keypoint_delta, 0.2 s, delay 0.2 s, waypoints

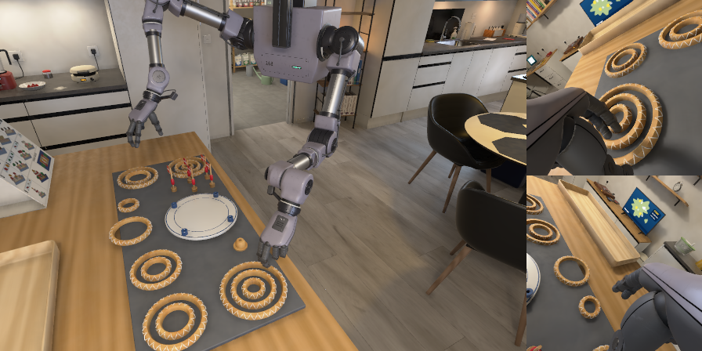R -422 491 1051, 0 100 0, -55 0 -83, 96, tips 15 -12 123, 26 105 124, 5 106 125, -11 40 66, -27 38 60. L 29 660 637, 0 100 1, 56 -1 83, 43, tips 15 -18 124, 23 -76 126, 5 -75 125, -11 -40 66, -27 -38 60. Base. Camera 1583, 0 53 85, 100 -1 0

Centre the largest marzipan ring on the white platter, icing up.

R500500500t500500500r500500500l500500500 L501503501486501479511499516t500489500i499511500m500511500r500500500l500500500 B500500500
